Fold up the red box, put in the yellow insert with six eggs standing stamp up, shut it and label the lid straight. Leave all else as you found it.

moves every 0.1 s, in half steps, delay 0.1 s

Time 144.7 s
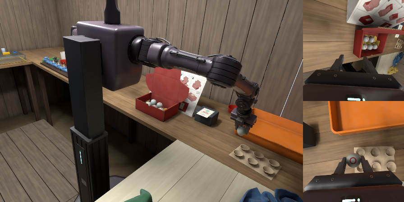C527 R624649468528592528571499430044e557550401 L471632601538587467565450443060e380555590

R398494589500462500500
R397494591500462500500
R398496589502464502500
R398496587502462502500
R400494587500462500500
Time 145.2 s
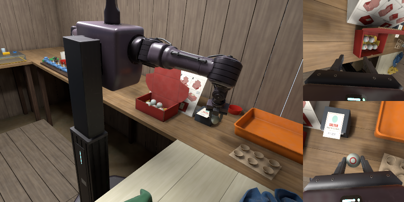C527 R595648493516592536591500459044e559551403 L471632601538587467565450443060e380555590

R398494587500464500500e536516554
R400494589500464500500
R400492587500462500500
R398496585500466500500
R402496588500478500500
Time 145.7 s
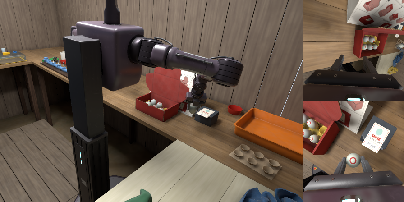C527 R567646518503592539600500494044e568556418 L471632601538587467565450443060e380555589

R405496591e531522607
R413498594502498500500e520522621
R420498600e510522627
R425502605e496522636
R432514600
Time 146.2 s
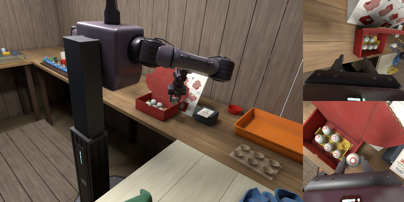C527 R542646545500592539600500501044e574562448 L471632601538587467565450443060e379555589

R452556572
R475594540
R493592515e480542528
R502570500
R505546495
